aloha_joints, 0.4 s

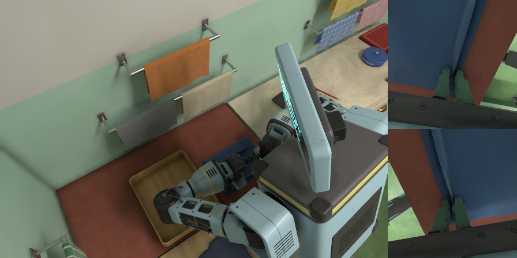R joints 85 27 -99 131 58 -90 22, 262 -71 13, -1 0 -100, 100 -10 -1, 11. L joints 84 33 -96 131 -121 90 5, 280 102 13, -1 0 -100, -100 9 1, 12. Torso joints 445. Base. Camera -16 511 1220, 45 -32 -83, -61 -79 -3
[1.465, 0.577, -1.683, 2.293, -2.120, 1.567, 0.085, 0.11, 1.482, 0.463, -1.731, 2.286, 1.013, -1.574, 0.383, 0.10, 0.445, 0.000, 0.000, 0.000]

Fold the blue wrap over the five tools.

[1.469, 0.573, -1.683, 2.274, -2.120, 1.565, 0.071, 0.05, 1.485, 0.467, -1.726, 2.267, 1.016, -1.566, 0.368, 0.05, 0.445, 0.000, 0.000, 0.000]
